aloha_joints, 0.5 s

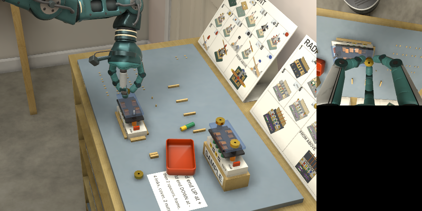R joints 5 47 31 -29 -106 -47, 546 -90 940, 0 0 -100, 75 66 0, 21, tips 0 -19 152, 17 10 153, -16 9 153. Torso joints 835. Base. Camera -174 -954 1737, 56 57 -61, 72 -69 2
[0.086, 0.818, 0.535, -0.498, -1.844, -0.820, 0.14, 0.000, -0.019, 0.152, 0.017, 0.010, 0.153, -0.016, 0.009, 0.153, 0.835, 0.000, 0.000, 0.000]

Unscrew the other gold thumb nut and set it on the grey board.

[0.047, 0.604, 0.962, -0.678, -1.697, -1.412, 0.02, 0.000, -0.012, 0.149, 0.007, 0.003, 0.147, -0.006, 0.004, 0.147, 0.835, 0.000, 0.000, 0.000]
